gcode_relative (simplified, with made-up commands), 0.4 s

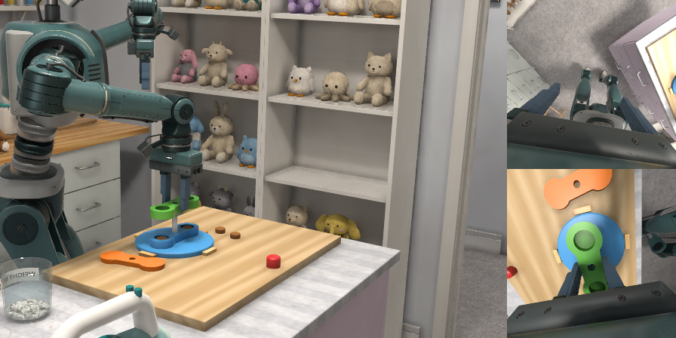R 305 -396 117, -1 0 -100, -75 66 1, 38. L 263 118 316, 0 0 -100, 0 -100 0, 110. Base. Camera 166 -1948 585, 19 95 -24, 98 -19 3

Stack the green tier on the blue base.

T1 G91 G1 X0.1 Y-0.3 Z-20.4 A0.0 B0.0 C0.0 S31.6
